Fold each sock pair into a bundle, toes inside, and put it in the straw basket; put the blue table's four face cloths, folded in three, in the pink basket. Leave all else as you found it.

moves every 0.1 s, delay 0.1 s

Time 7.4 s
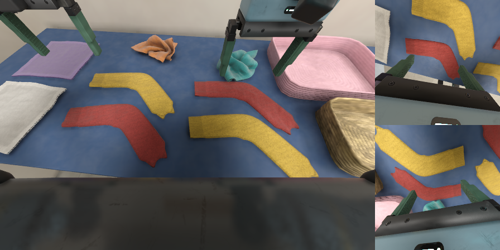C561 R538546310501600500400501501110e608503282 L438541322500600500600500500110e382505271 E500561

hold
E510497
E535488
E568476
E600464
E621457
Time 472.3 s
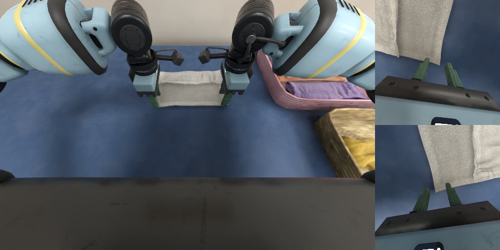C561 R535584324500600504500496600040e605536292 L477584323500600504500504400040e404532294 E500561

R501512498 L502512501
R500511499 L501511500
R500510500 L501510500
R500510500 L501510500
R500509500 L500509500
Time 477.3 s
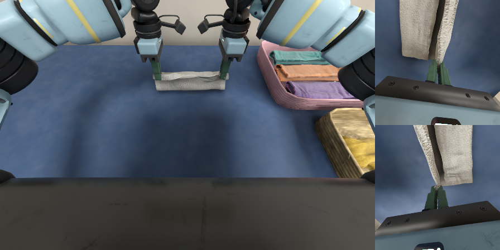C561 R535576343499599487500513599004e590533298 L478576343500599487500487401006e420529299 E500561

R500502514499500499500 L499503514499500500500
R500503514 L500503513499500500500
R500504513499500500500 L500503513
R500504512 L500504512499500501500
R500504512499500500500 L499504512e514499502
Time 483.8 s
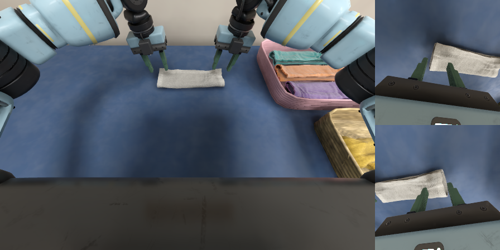C561 R537579358486599500599514500048e591535298 L476579357514599500599486501048e417532299 E500561

hold
R501506499 L501506500
R502512498 L501512500e501502501
R502515498 L501515500
R501514499 L501513500
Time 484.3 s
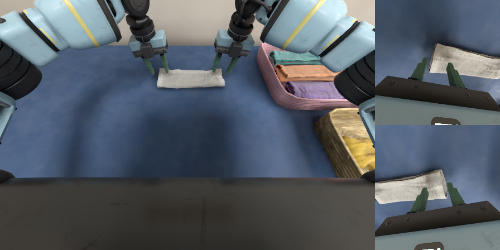C561 R537583357486599500599514500048e592536297 L477583357514599500599486500048e418533299 E500561

R500512500 L500512500
R500510500 L500510501
R500510500 L500510500
R500510500 L500510500
R500508500 L499508500
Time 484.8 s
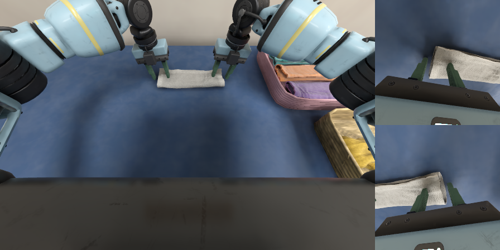C561 R537589357486599500599514500048e593540297 L477589357514599500599486500048e417536299 E500561

R500506500 L500507500
R500504500
hold
R500502500
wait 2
R500502500
R500502500500500499494 L500502500500500501494
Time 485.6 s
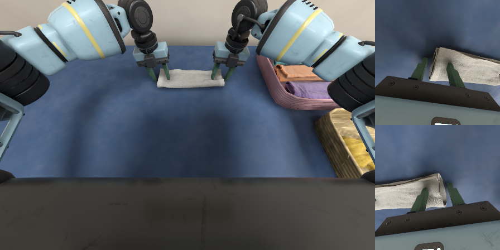C561 R537591357485599500599515500048e593541297 L477591357514599500599486500048e417537299 E500561

R499502500 L501502500
R498502500500500499495 L501502500499500501494
R497502500499500500492 L502502500
R498503500499500500490 L502502500500500500492
R498503500500500499496 L503503500
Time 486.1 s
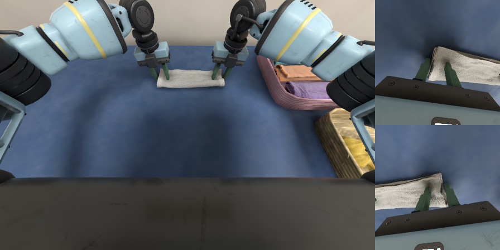C561 R536590357485599500599515500035e592541297 L478590357514599500599486500037e418537299 E500561

R498503500500500499497 L502503500500500501496
R497503500 L503503500
R497503500500500499490 L503503500499500501493
R498503500 L503503500
R498503500499500499492 L503503500500500500495
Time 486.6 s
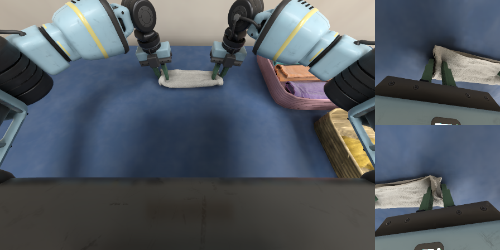C561 R535590357486599501599514500021e591541298 L479590357514599500599486500019e419537300 E500561

R497503500 L503503500
R498504501500500500494 L503504500499500500494
R497504501500500500500 L504504500
R497504500500500500493 L504504500500501501496
R496504500 L503504500
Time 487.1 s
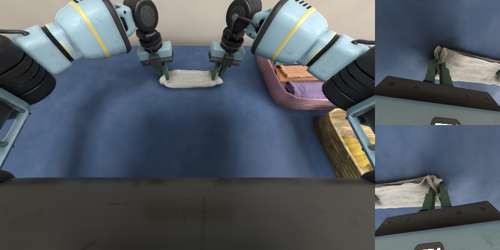C561 R533590358486599500599514500013e590541298 L481590357514599500599486500011e421537300 E500561

R497504500499500499494 L504504500
R496504500499500499494 L504504500499500500500
R496504500500500500495 L504504500
hold
hold
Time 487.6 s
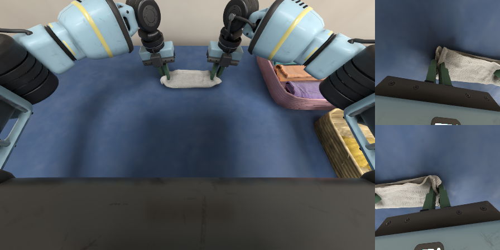C561 R532590357486599500599514500011e589541299 L482590357514599500599486500008e422537300 E500561

hold
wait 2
R500495501 L501495500
R500485500 L500485500
R500479500 L500479500
R501477499 L499477500e499485499
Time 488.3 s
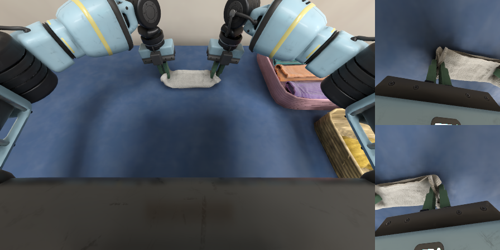C561 R532587357486599500599514500010e589539298 L482587357514599500599486500007e422536300 E500561

R501477499 L499477499
R500477500 L498477500
R499477500501500501500 L498477500501500499500
R499477499 L498477499
R500477498501500501500 L498478499501500499500
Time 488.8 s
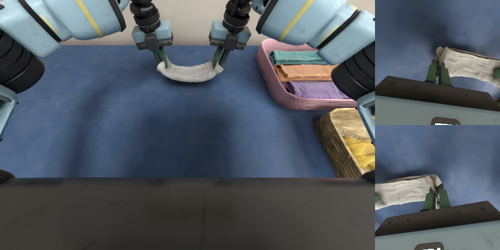C561 R532575357485599501599515500010e588533298 L482575357514599501599486500007e422529300 E500561

R500477499 L498477499501500499500
R499478499501500501500 L497478499501499499500
R498477499 L498478499501499499500
R498478498501500501500 L497477498501500499500
R499479498501500502500e500496499 L497479498501500499500e497488497
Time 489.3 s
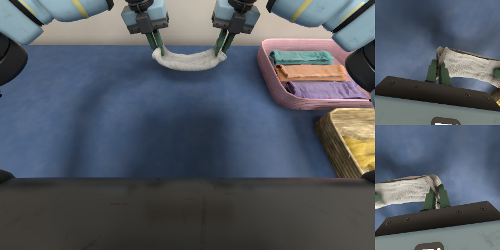C561 R531562356484599503599516500010e588527298 L480562356516599503599484500007e420523299 E500561

R499487499e501493499 L498487499e497491499
Le499497499
hold
hold
hold
